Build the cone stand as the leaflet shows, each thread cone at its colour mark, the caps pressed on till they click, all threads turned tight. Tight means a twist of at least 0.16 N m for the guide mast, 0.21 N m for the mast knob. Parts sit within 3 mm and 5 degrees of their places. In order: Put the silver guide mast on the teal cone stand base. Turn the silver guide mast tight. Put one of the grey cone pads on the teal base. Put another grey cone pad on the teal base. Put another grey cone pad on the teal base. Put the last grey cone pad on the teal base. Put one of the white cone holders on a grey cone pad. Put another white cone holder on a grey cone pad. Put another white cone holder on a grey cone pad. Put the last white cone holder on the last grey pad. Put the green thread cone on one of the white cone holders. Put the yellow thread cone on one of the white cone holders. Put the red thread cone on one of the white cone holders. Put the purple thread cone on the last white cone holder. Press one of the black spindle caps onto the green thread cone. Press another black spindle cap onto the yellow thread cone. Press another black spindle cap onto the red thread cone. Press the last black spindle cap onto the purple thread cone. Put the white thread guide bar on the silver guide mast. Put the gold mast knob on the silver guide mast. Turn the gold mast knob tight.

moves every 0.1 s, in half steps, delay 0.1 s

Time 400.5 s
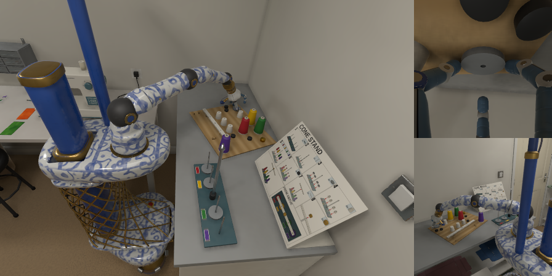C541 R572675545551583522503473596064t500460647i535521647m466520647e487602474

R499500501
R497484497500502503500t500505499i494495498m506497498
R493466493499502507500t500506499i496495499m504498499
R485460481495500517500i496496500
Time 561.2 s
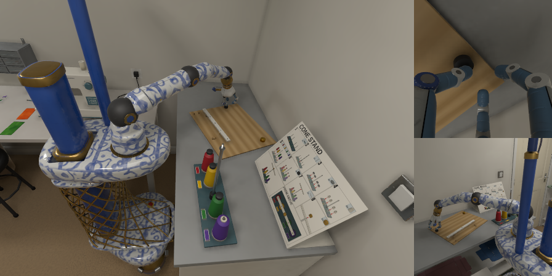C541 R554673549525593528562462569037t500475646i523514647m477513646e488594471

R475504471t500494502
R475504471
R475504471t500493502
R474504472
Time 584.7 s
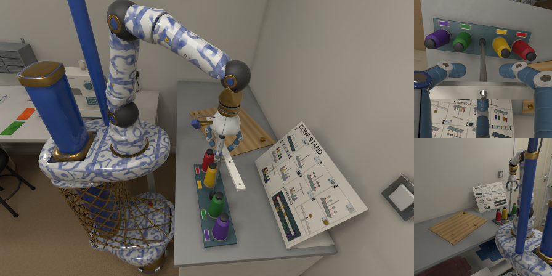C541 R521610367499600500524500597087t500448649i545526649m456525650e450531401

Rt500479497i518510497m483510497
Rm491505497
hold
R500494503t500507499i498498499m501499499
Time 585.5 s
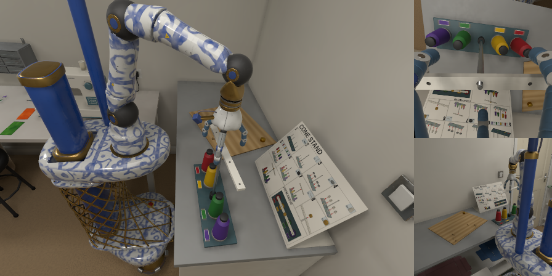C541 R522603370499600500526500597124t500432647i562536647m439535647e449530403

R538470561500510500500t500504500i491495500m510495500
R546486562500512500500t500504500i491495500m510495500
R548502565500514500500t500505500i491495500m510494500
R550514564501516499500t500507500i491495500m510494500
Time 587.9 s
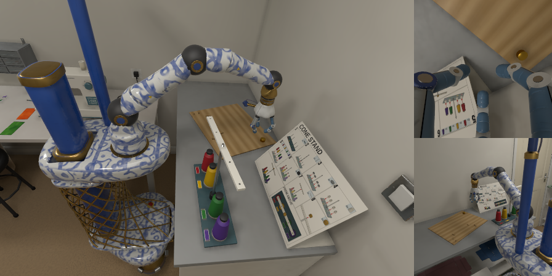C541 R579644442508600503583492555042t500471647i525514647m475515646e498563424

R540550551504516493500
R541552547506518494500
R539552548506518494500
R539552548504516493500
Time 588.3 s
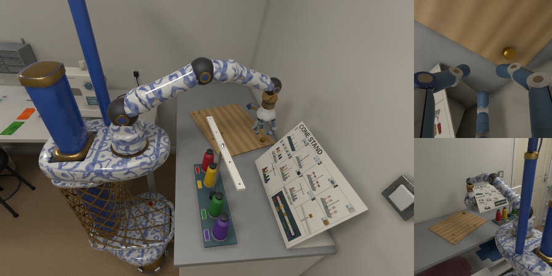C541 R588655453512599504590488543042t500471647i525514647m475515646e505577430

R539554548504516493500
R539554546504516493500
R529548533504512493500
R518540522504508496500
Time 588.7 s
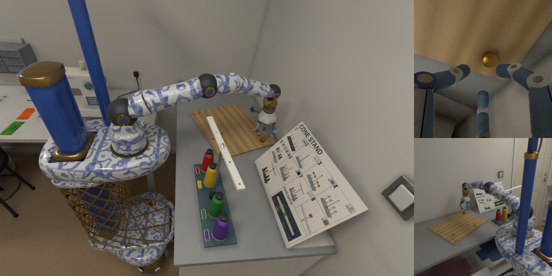C541 R596667463516599505593483532042t500471647i525514647m475515646e509595436

R509522508
hold
hold
hold
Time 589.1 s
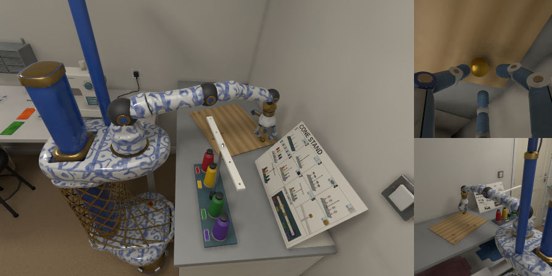C541 R598671465517598506594482529042t500471647i525514647m475515646e510599437

hold
R500512500
R500522500
R500526500500498500500
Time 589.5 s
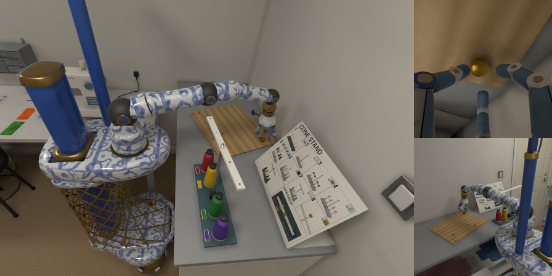C541 R598672465518598506594482529042t500471647i525514647m475515646e510600437

R500522500
R499514499
hold
hold
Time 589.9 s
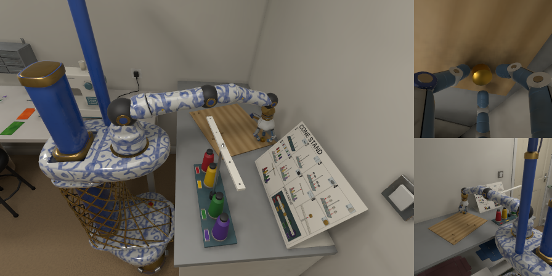C541 R598676465517598506594482530042t500471647i525514647m475515646e510601437

hold
R499502501
R499504501
R500506500
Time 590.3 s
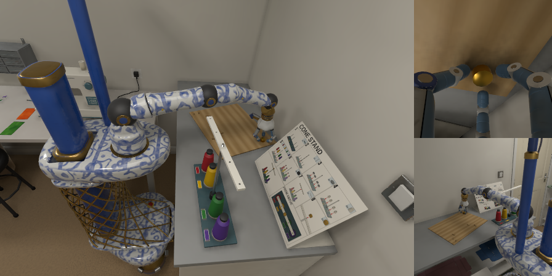C541 R598677465518598506594482530042t500471647i525514647m475515646e510601437

R500508500
R500508500
R500500500
hold
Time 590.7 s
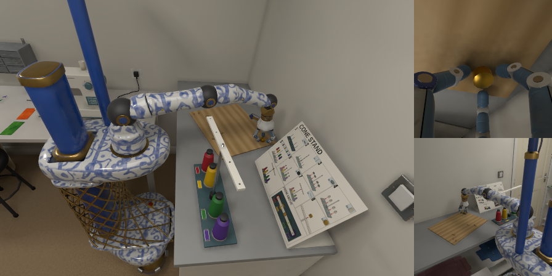C541 R597677465517598506594482530041t500472646i525514647m475515646e510602437

Rt500498500
Rt500499500
hold
Rt500499501
Rt500504501i496498500m504498500
Rt500509500m508495500
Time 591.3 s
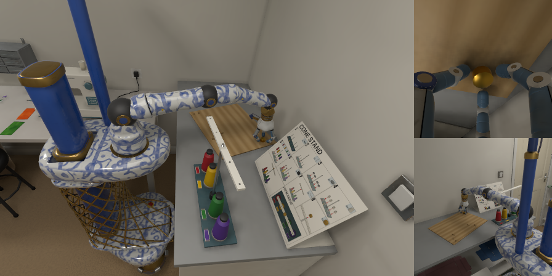C541 R597677465517598506594482530041t500472647i524514647m475514646e510602437

Rt500505500i496498500m504498500
Rt500505500i496497500m504498500
R500498500i496497500m503498500
Rt500502499i498499499m502499499
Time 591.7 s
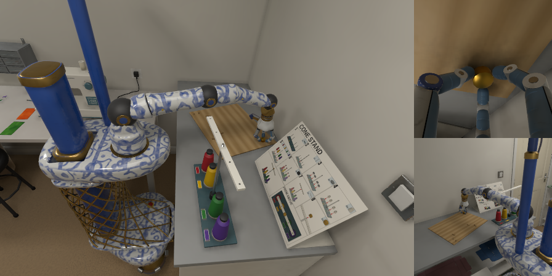C541 R597677465518598506594482530028t500479647i520511647m481511647e510602437

Rt500504498i495498498m505497498
hold
Rt500505498i495497498m505497498
Rm505497498
hold
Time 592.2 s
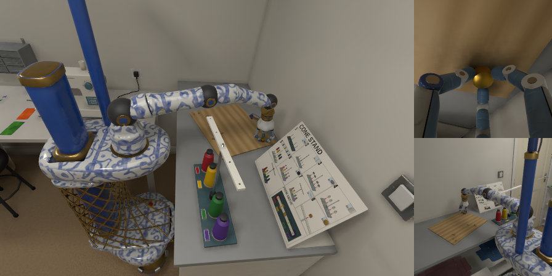C541 R598677465518598506594482530026t500479646i519511646m482510646e510602437

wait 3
R494498497
R480498495
R467498491
R460498487
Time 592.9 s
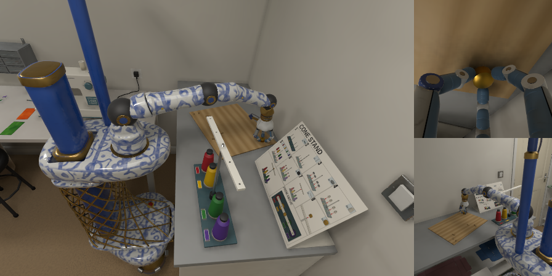C541 R595677464518598506593481530026t500480646i519511646m482511646e509592436

R459498486
R459498486
R469498490
R483498495
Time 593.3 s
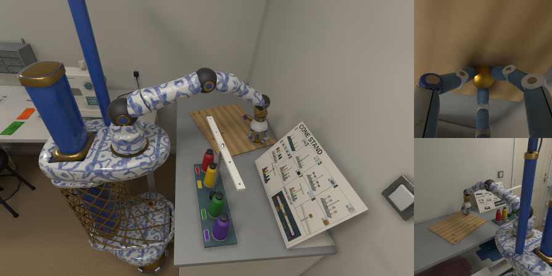C541 R586677461518598506593481530026t500480646i519511646m482511646e505580435

R496500499
R500500500500500500500i496496498
hold
hold
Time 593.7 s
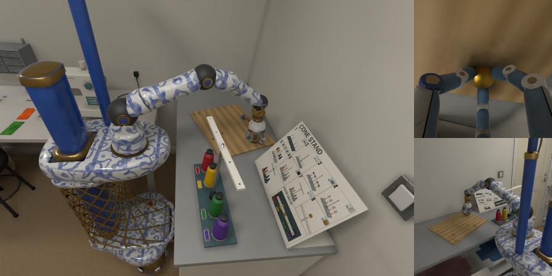C541 R585677461518598506593481530026t500480646i519511646m482510646e505580435

R500496500t500502499i497498499m503498499
R500494500t500501500i499500500m501500500
R500494500t500499500i501501500m499500500
R500496500t500499500i501501500m498501500
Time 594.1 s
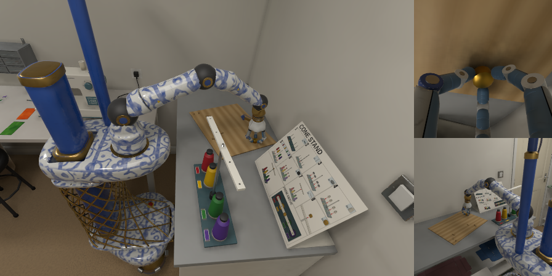C541 R585677461518598506593481530028t500479647i520511647m482511647e505579435

R500496500t500498500i502501500m498501500
Rt500497500i503502500m497502500
Rt500494500i504503500m495503500
hold
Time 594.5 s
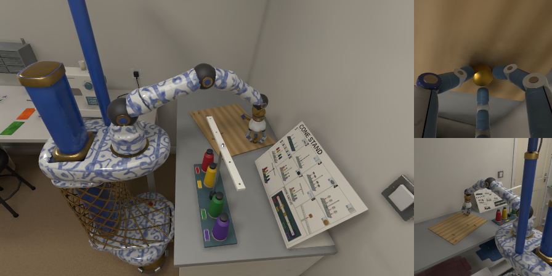C541 R585676461518598506593481530034t500476647i522513647m479512646e504579435

hold
R500484500497500503500
R500470500496498507500
R500468500495492514500
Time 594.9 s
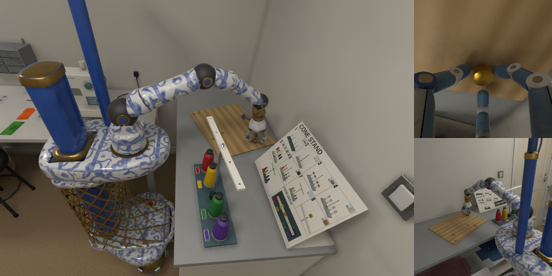C541 R585674461517599505594483531041t500471647i524514647m475514647e504579435

R501476499492488520500
R504482501492482520500
R503488503493480516500
R501504499496484510500
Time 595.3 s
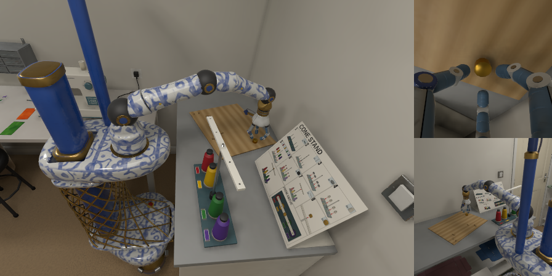C541 R585669461503600501591497541041t500471647i524515647m475514647e508591436

R501520499499490504500
R500520500
R500508500
hold
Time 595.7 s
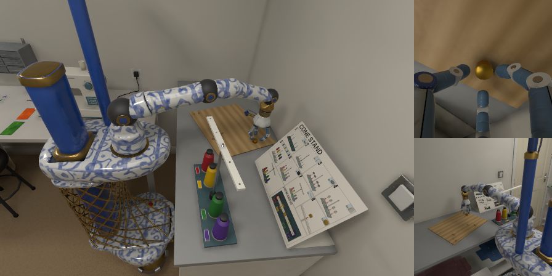C541 R585672461500600500589500546041t500471647i524515647m475514647e509595436

hold
R500512500
R501524501
R501528501
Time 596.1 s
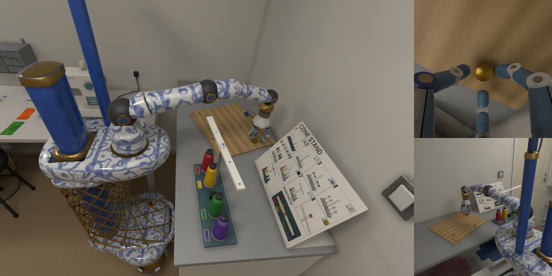C541 R586674461500600500589500546041t500471647i524515647m475514647e510597436

R500524500
R500512500
R500504500
hold
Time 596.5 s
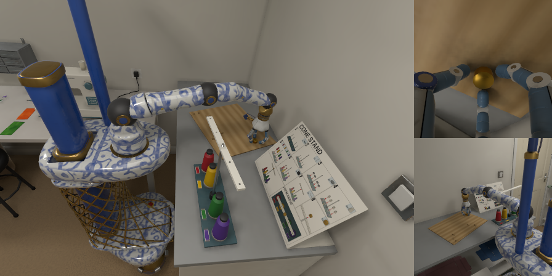C541 R586678461500600500589500546041t500471647i524515647m475514647e510599437

hold
Rt500503500i498498500m502499500
Rt500509500i493495500m507496500
Rt500512500i490494500m510494500
Rt500502499i497498499m503498499
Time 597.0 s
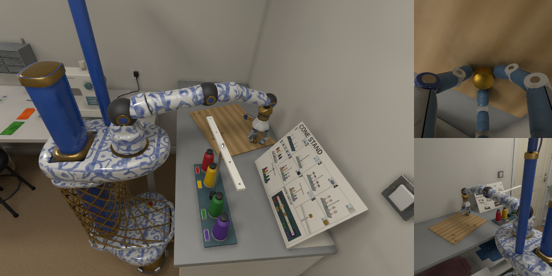C541 R586678461500600500589500546028t500479647i519511647m481511647e510599437

Rt500505498i493496497m506496497
Rt500508496i489494494m510494495
R499496499t500510496i488493494m511494495
R497474494500498500500
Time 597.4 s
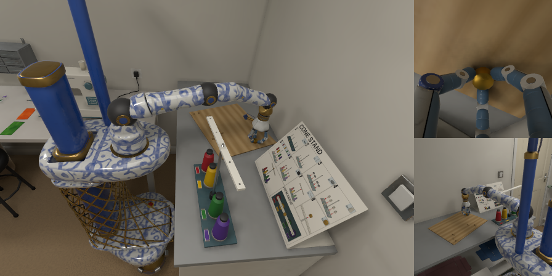C541 R586678461500600500589500546024t500480646i517510646m482510646e510598437

R493450487500496500500
R481434468500492500500i490493495
R468428450500486500500
R460426435500482500500
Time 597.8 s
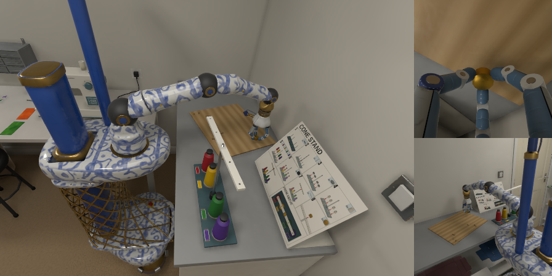C541 R582665455501600500586499552024t500480646i517510646m482510646e506581432

R456428430499482501500
R457430429499482501500
R457430426500480503500
R457430426500480503500
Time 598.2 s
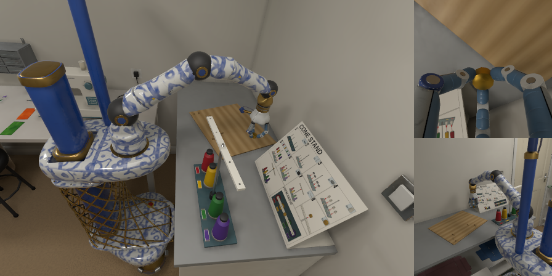C541 R572650440501600500578499563024t500480646i518510646m482510646e497562422

R457430426499480501500
R454432426499480501500
R454434426499482501500
R457434426499482501500
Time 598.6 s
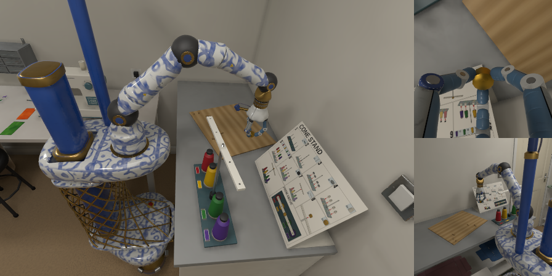C541 R563636424501600500568499573024t500480646i518510646m482510646e485548413

R457434426499480501500
R456434425500480503500
R456434425500480503500
R454434423499480501500
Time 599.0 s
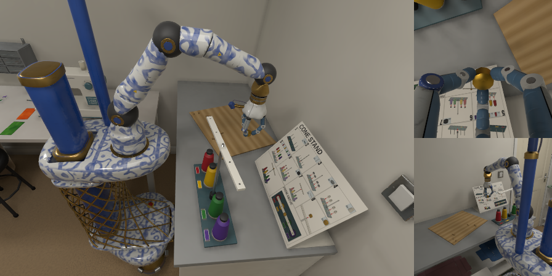C541 R553622409500600501557499582024t500480646i518510646m482510646e474540407

R453436425499480501500
R453438425499482501500
R453440425499482501500
R451442423499480501500
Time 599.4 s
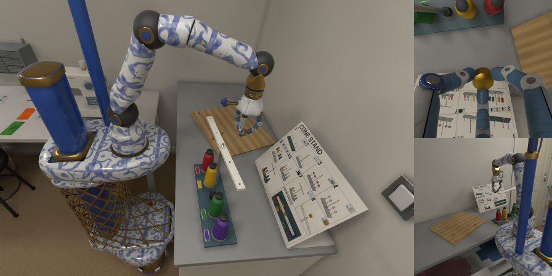C541 R542609393500600500545500590024t500480646i518510646m482510646e462534404

R448444421499480501500
R446450421499482501500
R444456422500482500500
R446466429500484500500
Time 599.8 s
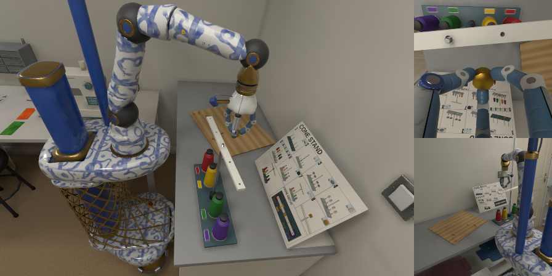C541 R530598376501600500531500595024t500480646i518510646m482510646e453531402

R455478440499486501500
R471498461500490503500
R485512481
R494510492
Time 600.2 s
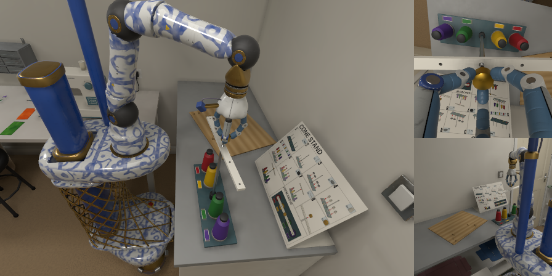C541 R523597367500600501524499597024t500480646i518510646m482510646e450531401

hold
hold
hold
Rt500510496i488491494m513493494
R499504501t500514493i482488490m519490490
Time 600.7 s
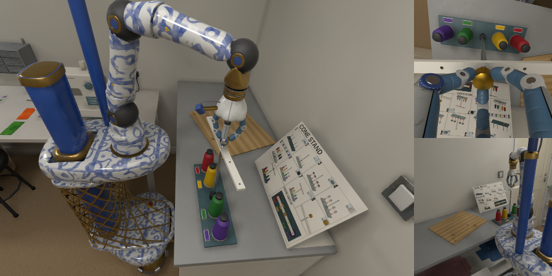C541 R523597367500600500524500597024t500480646i518510646m482510646e450531401

R499508501t500515493i481488489m519489489
R499508501
R499508501
R499508501
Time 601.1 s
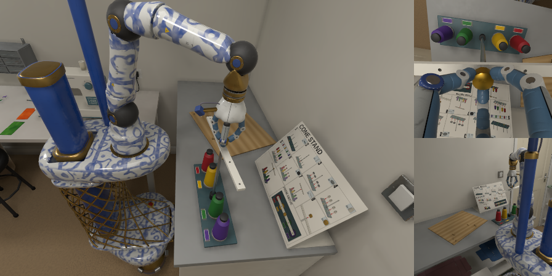C541 R523599367500600500524500597023t500481646i518509646m483510645e449531402

R500508500
R500508500
R500508500
hold
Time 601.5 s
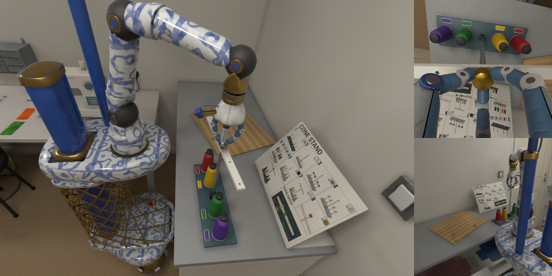C541 R523601367500600500524500597023t500480646i518509646m484510645e450531401

R500502500
hold
R500500500
hold
hold
Rt500516492m517489490
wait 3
R500500500499510499500t500514494i483490491m514490492
R500500500500546500500t500512494i485491492m513490493
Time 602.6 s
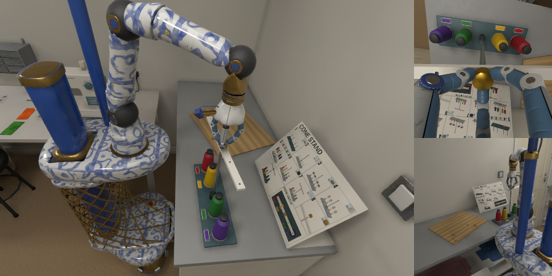C541 R523601367500600500527500596023t500480646i518509646m484510645e449530402

R500500500499584501500t500511495i486491493m512491494
R501500499499602501500i487492493m511491494
R499500499500606500500t500511495m510492494
R500500500500606500500i487493494m510492495
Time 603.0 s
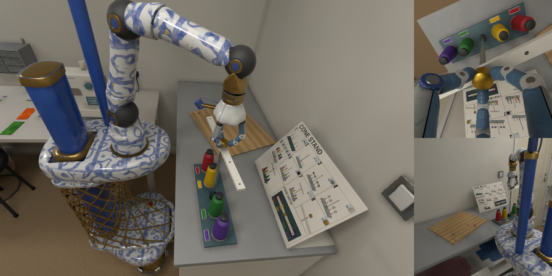C541 R523601367500600500582500557023t500480646i518509646m483509645e449530402

R500500500501604501500t500510495i488493494
R500500500501606501500m510492495
R500500500500606500500
R500500500500604500500m509493495
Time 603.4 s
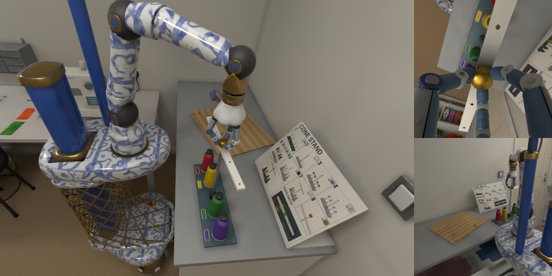C541 R523601367500600500598500482024t500479646i518509646m483509645e450530403

R500500500500604500500i489494495
R500500500501604501500
R499500501501606501500
R500500500501606501500
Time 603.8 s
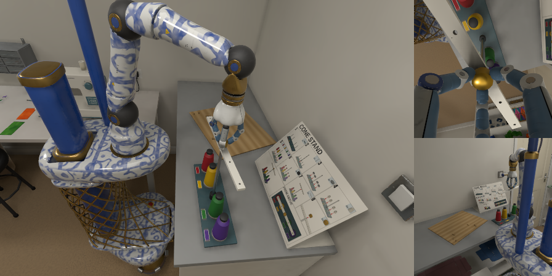C541 R522601367500600500557500418024t500480646i517509646m483509645e450530403

R501498501500604500500
R501498501499606501500
R501500501500606500500
R500500500500606500500
